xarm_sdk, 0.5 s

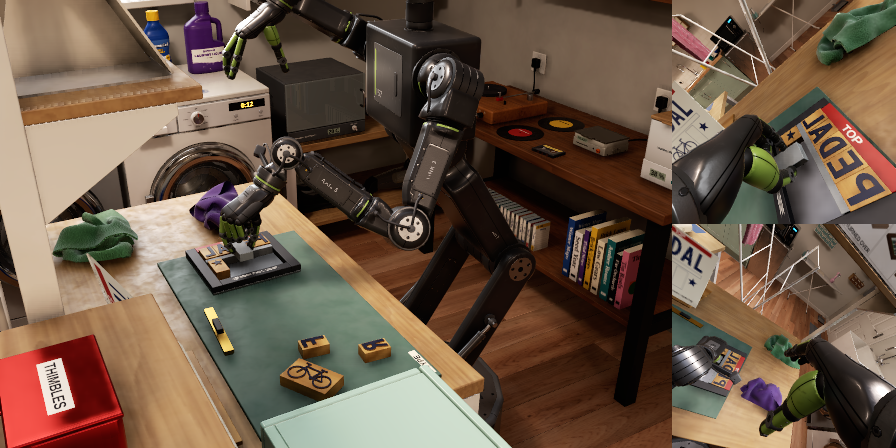R 424 52 398, 0 0 -100, 100 0 0, 96, tips 15 -12 123, 21 106 124, 4 106 125, -13 107 122, -28 104 102. L 522 200 68, 2 1 -100, -99 -13 -2, 14, tips 15 -27 124, 15 -67 125, 6 -45 62, -10 -42 56, -22 -42 51. Base. Camera 790 1551 788, -30 -84 -44, -94 34 -2
right.set_servo_cartesian([424.3, 52.2, 398.0, -179.9, 0.1, 90.0])
right.set_gripper_position(850)
right.move_thumb(14.9, -12.0, 123.1)
right.move_index(21.1, 105.6, 124.2)
right.move_middle(3.9, 106.3, 125.3)
right.move_ring(-12.6, 106.7, 121.6)
right.move_little(-28.2, 104.4, 102.2)
left.set_servo_cartesian([521.9, 199.9, 68.2, -178.8, 0.2, -82.3])
left.set_gripper_position(120)
left.move_thumb(15.0, -27.4, 124.0)
left.move_index(14.8, -66.9, 124.6)
left.move_middle(6.2, -44.8, 62.3)
left.move_ring(-10.4, -41.9, 56.1)
left.move_little(-21.9, -41.7, 50.6)
base.move(0.0, 0.0, 0.0)

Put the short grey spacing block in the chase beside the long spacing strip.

right.set_servo_cartesian([424.3, 51.9, 398.1, -179.9, 0.1, 90.0])
left.set_servo_cartesian([516.7, 200.6, 54.1, -179.3, -0.6, -83.1])
left.set_gripper_position(2)
left.move_thumb(16.2, -43.5, 119.5)
left.move_index(17.1, -51.6, 120.3)
left.move_middle(6.2, -44.9, 62.3)
left.move_ring(-10.6, -42.1, 56.0)
left.move_little(-21.2, -40.9, 51.0)
base.move(0.1, -0.1, 0.0)
